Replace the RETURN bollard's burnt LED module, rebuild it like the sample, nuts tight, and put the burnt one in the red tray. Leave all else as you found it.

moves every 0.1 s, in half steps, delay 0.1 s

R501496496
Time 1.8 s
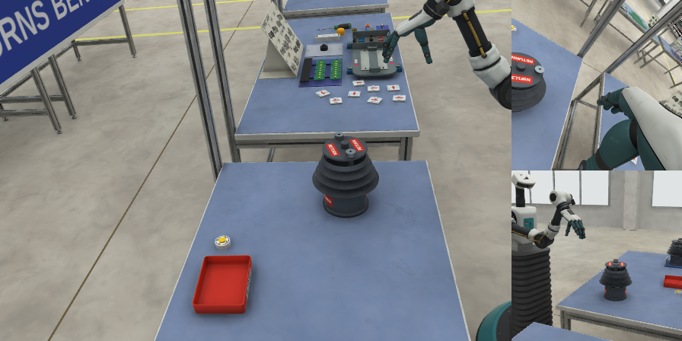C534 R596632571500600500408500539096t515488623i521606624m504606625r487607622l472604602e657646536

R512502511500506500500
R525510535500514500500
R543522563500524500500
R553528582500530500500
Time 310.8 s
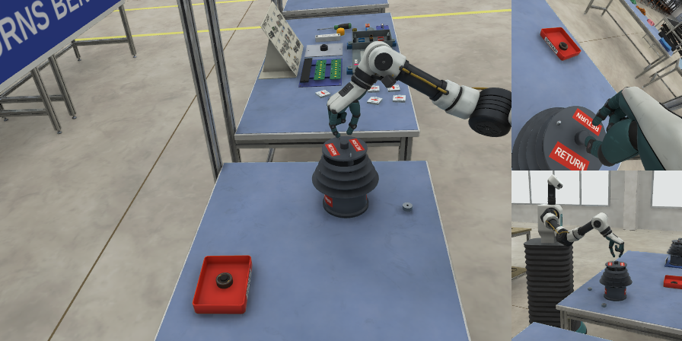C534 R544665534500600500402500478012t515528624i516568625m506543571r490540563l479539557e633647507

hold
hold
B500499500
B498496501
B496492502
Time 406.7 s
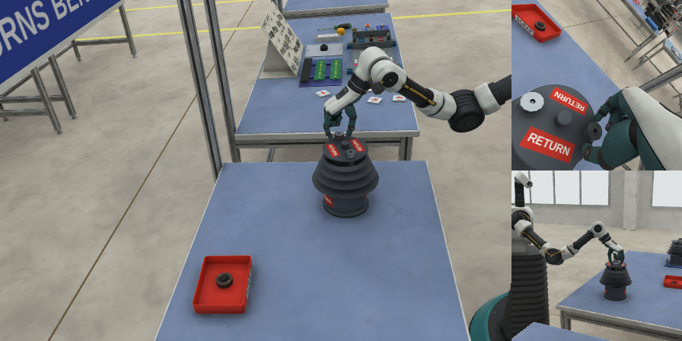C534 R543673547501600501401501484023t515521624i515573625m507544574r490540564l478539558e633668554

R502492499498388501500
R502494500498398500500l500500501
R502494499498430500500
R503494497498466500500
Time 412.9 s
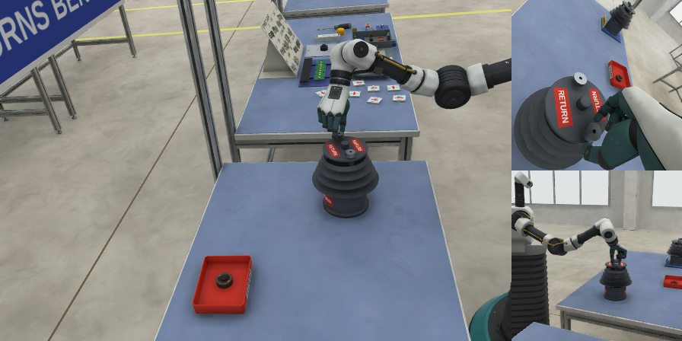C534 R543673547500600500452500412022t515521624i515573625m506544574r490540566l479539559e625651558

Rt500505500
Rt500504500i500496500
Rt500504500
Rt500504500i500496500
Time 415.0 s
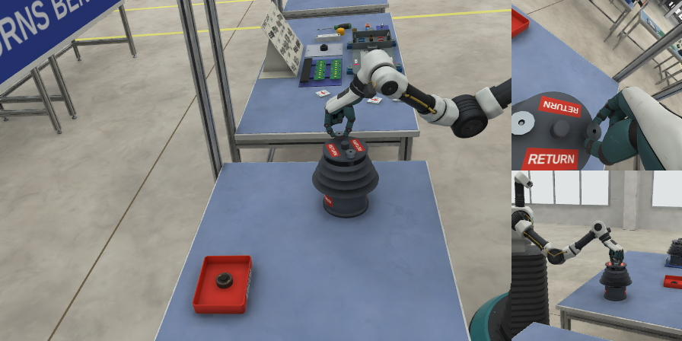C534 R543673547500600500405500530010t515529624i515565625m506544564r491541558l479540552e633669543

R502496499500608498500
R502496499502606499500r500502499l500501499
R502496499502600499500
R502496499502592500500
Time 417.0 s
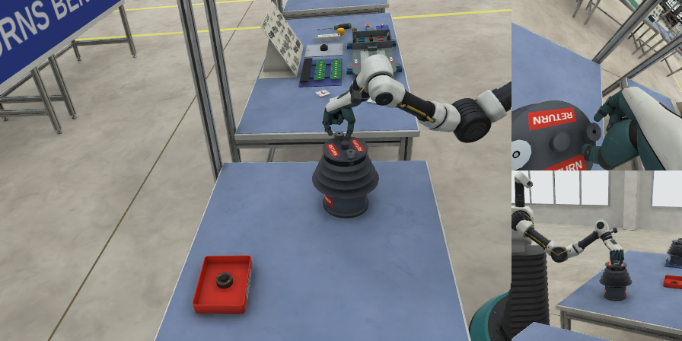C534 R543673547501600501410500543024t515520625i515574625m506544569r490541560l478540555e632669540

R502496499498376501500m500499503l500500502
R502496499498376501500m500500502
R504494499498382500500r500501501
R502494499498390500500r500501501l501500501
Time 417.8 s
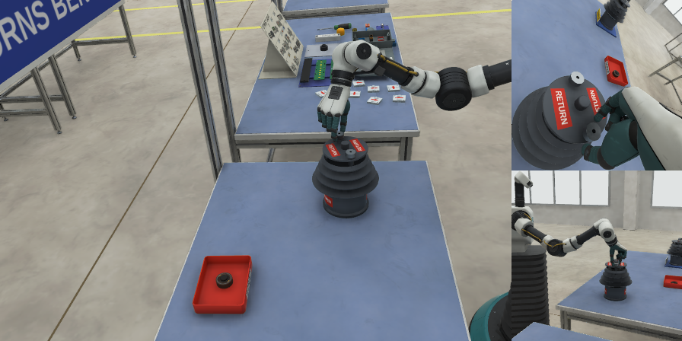C534 R543673547500600500450500414023t515521625i515573625m506544574r490540565l479539559e626652558

hold
hold
Rt500506500i500495500
hold
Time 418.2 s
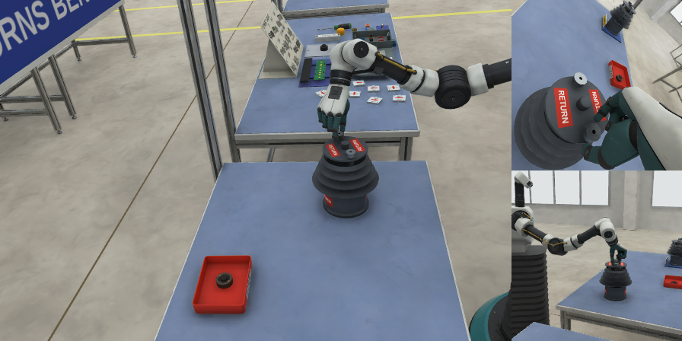C534 R543673547500600500452500412023t515521625i515573625m506544574r490541566l478539560e625651558

Rt500506500i500495500
R504496499t500505500i500495500
Rt500501500i500495500
Ri500495500
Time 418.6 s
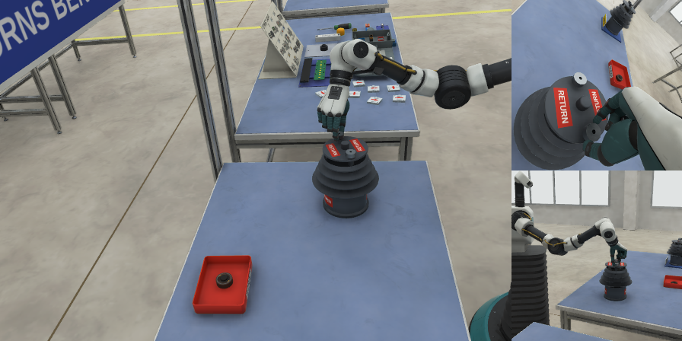C534 R543673547500600500452500412014t515526625i515568625m506544574r490541566l478539560e625651558

Rt500504499i500497499
Rt500511498i501492498m500500498r500500499l501501498
Rt501516495i502488496m500500497r500500497
Rt501517495i502487496m500500497l501501497
R502496499500516500500i502486496m500500497r500500497
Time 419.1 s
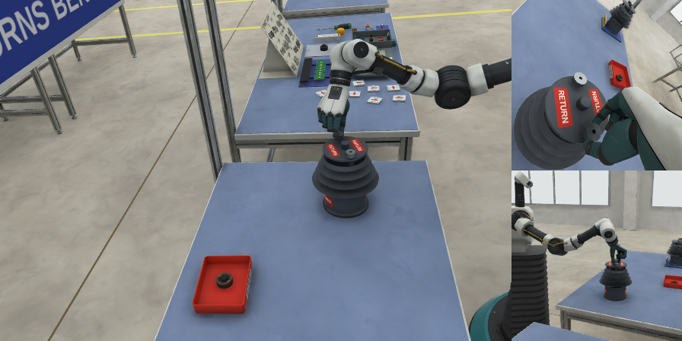C534 R543673547500600500452500412011t515528624i515565625m506544572r490541564l479540558e625651558

R502496499500552500500t501513497i502488497m500500497r500500497l500500498
R504496499500582500500t500508498i501493498m500500497l500500498
R504496499500600502500i501494499m500500497r500500497l500500498
R502496499500606500500t502509498i500493498m500500497l500501498
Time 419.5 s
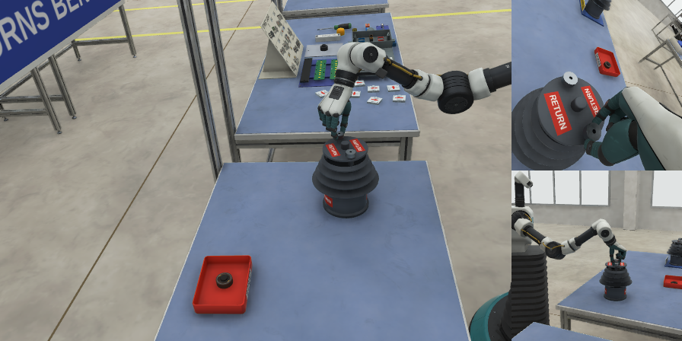C534 R543673547501600500423501436011t514528624i516566625m507544569r490540561l479540555e632662560

R503496497500608500500t503510498i501491498m500500497r500500497l500501498
R503496497500608500500t503511497i501489497m500500497r500501498l500501498
R503496497502608500500t503513497i501488497m500500497l500501498
R502496499502608499500t504515496i502487496m500501498r499501498l500501498
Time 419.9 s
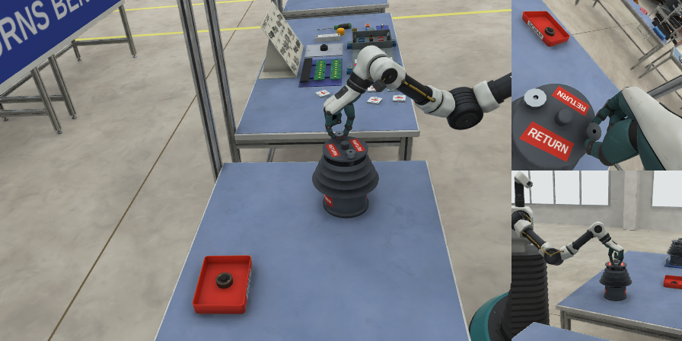C534 R543673547500600499400500494011t514528624i515565625m507544565r490541558l478541553e634668552

R502496499502608499500i502486496
R504496499502610499500m500501499r499501499
R505496497502608500500t503516496r500502499
R503496497500606498500
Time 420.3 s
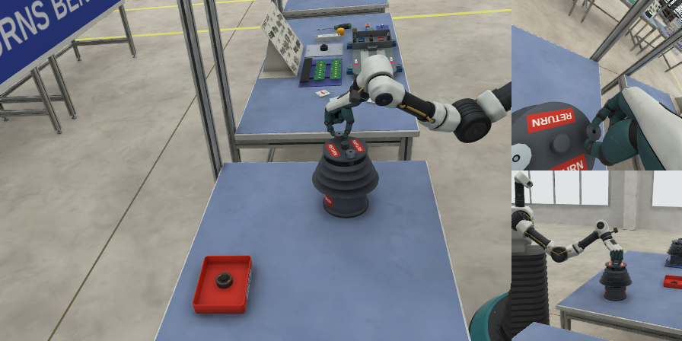C534 R543673547500600499422500562011t515529624i515565625m507545563r490542556l478542551e631667535

R503496497500600498500
R504496499500590498500
R504496499502562500500
R504496499502530500500t504513497i502488497
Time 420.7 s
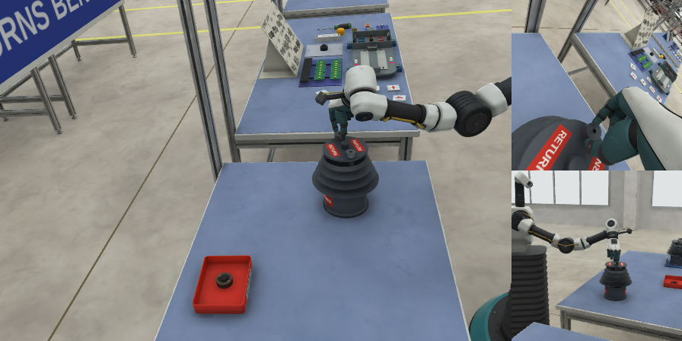C534 R543673547500600500478501598011t514529624i515565625m507545563r490543556l478542551e624654525

Rt503509498i501492498
Rt503507498i501494498m500500501r500500501
Rr500499501l501500501
Rm500499502l501499501
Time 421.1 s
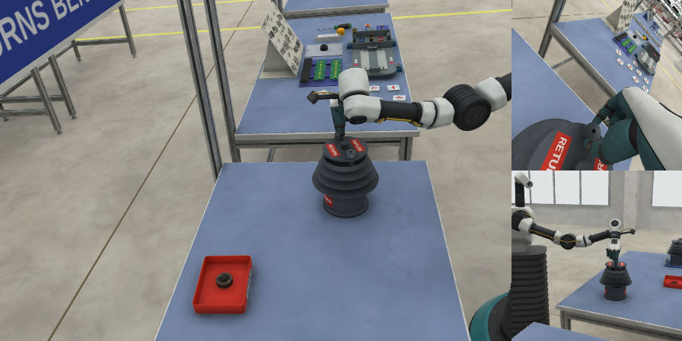C534 R543673547500600500492500600012t515528625i515566625m507545563r490543556l478542551e622650523

Rr500499501
hold
R504494499500498500500t501504499i500496499
R502494499500492500500t500501500i500499500m500501499
R502496499500474500500t500498500i500502500r500500499l500501500
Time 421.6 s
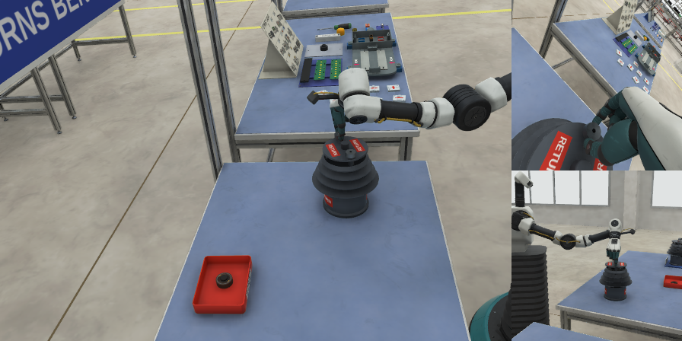C534 R543673547500600500490500600012t515528624i515566625m507544565r490542557l479541552e622650523

R502496499500442500500t500496500i500504500
R504496499500416500500t500493500i500506500m500499502r500500501l500500501
R504496501500398500500i500506500m500499505r500499504l501498503
R504496501498388500500i500502500m500500506l500499503
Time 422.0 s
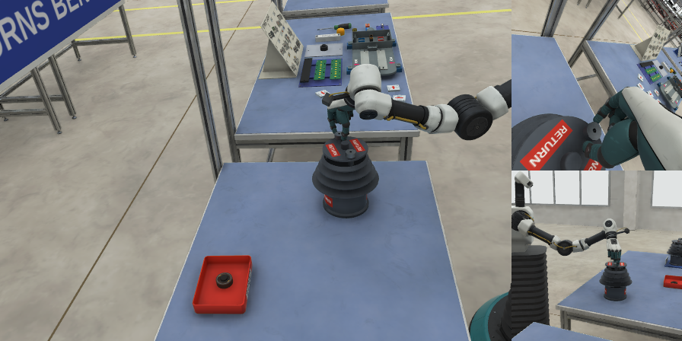C534 R543673547500600500444500583021t515522624i515573625m507544566r490542558l479541553e628663529

R502496500500380500500t500499500m500500506r500497504l501498503
R502496499500378502500i500499500m500500505r500499505l501498503
R502496499500376502500m500499504l501498503
R502496499498376500500r500501503l500500502
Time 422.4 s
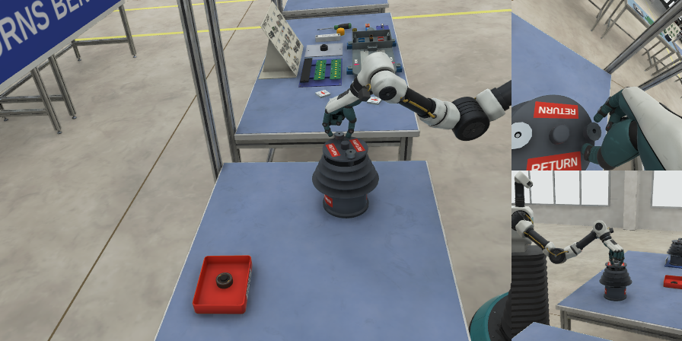C534 R543673547500600501403500525022t515521624i515573625m507544572r490539563l479538557e632669542

R502494499498376500500
R502496499498378500500r500500501l500501501
R502494499498384500500
R502494499498394500500l500500501
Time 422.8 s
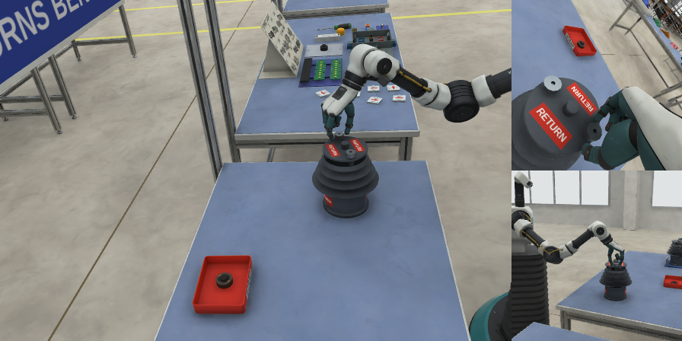C534 R543673547500600501422501438022t515521624i515573625m507543574r490540566l479539559e631661560

R502494499498412500500
R504496499498450500500
hold
hold
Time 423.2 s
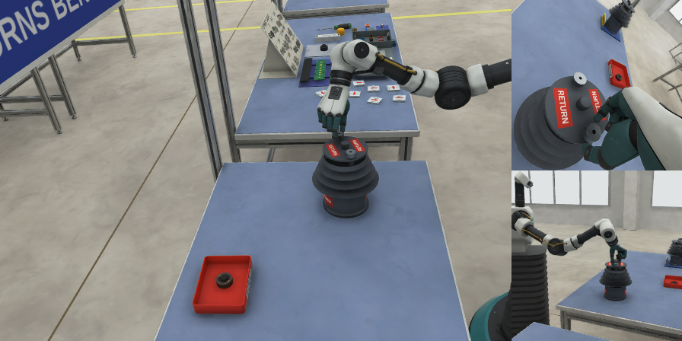C534 R543673547500600500452500412022t515521624i515573625m507543574r490540566l479539559e626652558

hold
Rt500504500i500497500
R502496499t500505500i500496500
Rt500505500i500496500
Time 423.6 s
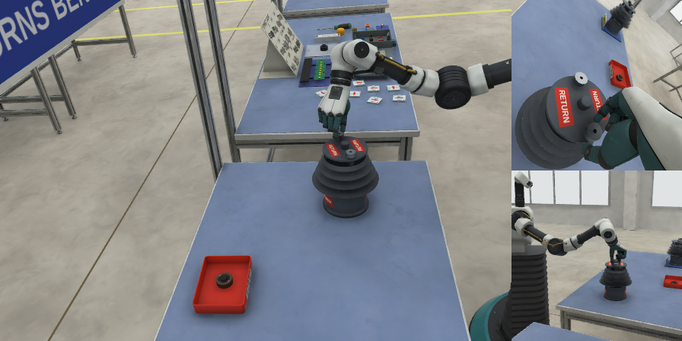C534 R543673547500600500452500412018t515524624i515571625m507543574r490540566l479539559e626652558

Rt500505500i500496500
Rt500504500i500496500
Rt500505500i500496500
Rt500502500i500499500
Rt500507498i501493498m499500499r500501499l500500499
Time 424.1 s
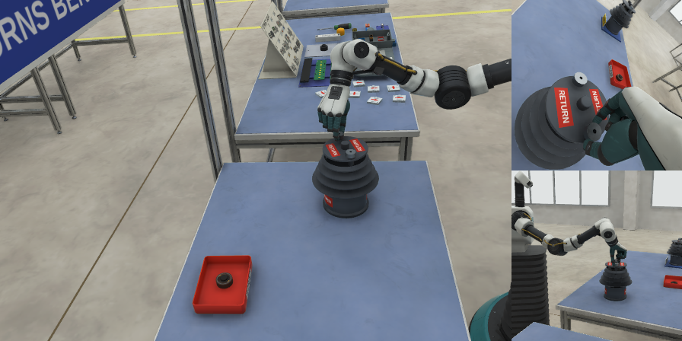C534 R543673547500600500452500412012t515528625i515567625m506543573r490540565l479539559e626652558

Rt501512496i502488496m500500497r500500497l501500497
Rt501514496i502486496
R502496499500502502500t501515496m500500497r500500497l501501497
R502496499500528502500m500500497r500500497l501501497
R502496499500564500500t501513496i501489497m500500497
R504496499500592500500t500510497i500492498m500500497r499500497l500500498
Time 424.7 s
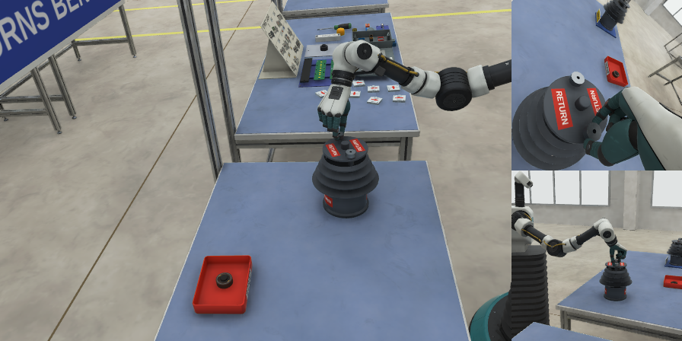C534 R543673547500600500442500419011t515528624i516566625m507543569r491540561l479540555e627653559

R504496499500604500500t502511497i501491498m500500497r499500497l500500498
R502496499500608500500t502512497i501489497m500500497
R502496499500608500500t503513497i502487497m500500497r500501498l500501498
R502496499500608500500
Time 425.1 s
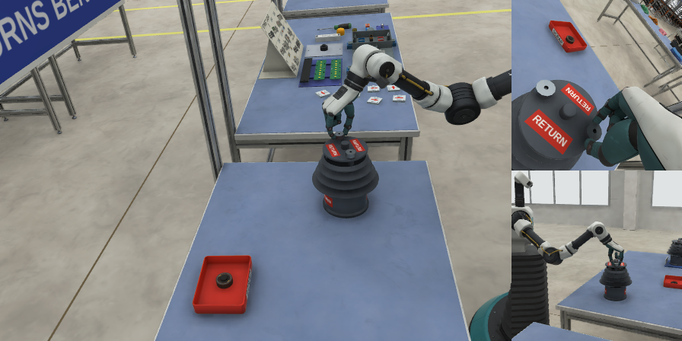C534 R543673547500600500403500474011t514529624i515566625m507543565r490540558l479540553e633666558

R502496499502610500500t503514496m500501498l500501499
R502496499502608499500r500501499l500501499
R502496499502608499500
R502496499500608498500
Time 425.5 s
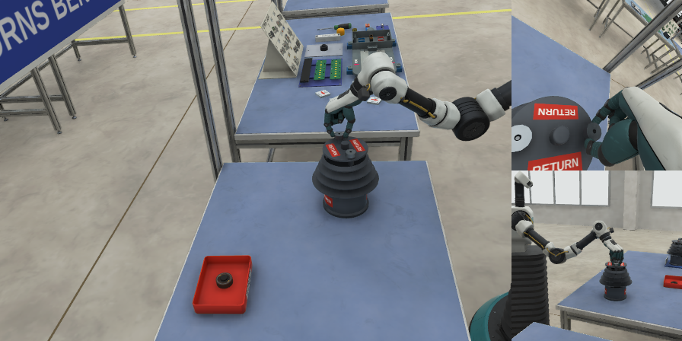C534 R543673547500600499411500545011t514529624i516566625m507544563r490541557l478541551e632669542

R502496499500608498500t503514496r500501499
R502496499502604499500
R505496497502596499500
R505496497502582500500
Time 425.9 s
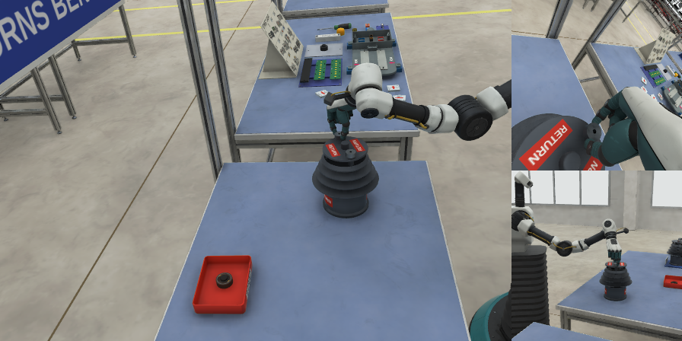C534 R543673547500600500469500595011t514529624i516566625m507544563r490542556l478542551e625656525

R504494499500550500500t504512497i501489497r499501500
R504494499500520500500t503509498i500492498m500501499
Rt503506499i499495499m500501500
Rm500500501r500500501l500500501
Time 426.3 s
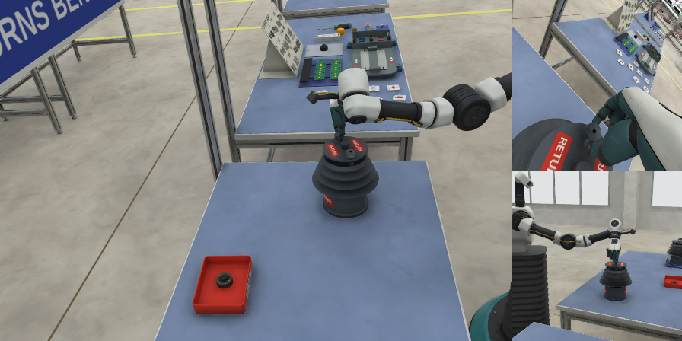C534 R543673547500600500491500600012t516528624i515566625m507545562r490543556l478542551e622650523

Rm500499502
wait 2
R502496499500494500500t501503499i501497499
R502496499500484500500t500501500i500499500
R502496499500456500500t500498500i500502500m500500499
